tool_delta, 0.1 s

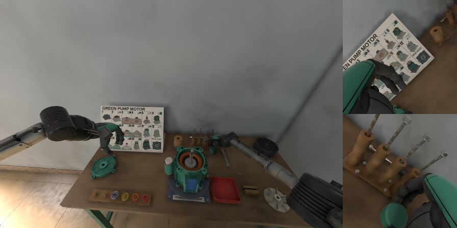R 262 626 522, 0 100 0, 8 0 100, 35, tips 15 19 124, 26 69 125, 7 69 125, -10 43 56, -22 42 51. L -215 373 322, 1 100 1, -25 1 -97, 36, tips 15 -21 124, 24 -72 125, 6 -72 125, -10 -40 66, -22 -39 60. Base. Camera 691, 0 57 82, 100 0 0

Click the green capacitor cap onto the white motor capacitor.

R501499443500500500485t505545482i496477492m498477490r500500500l500499501 L481508500500500500501t500500500i499501500m500500500r500500500l500500500 B500500500
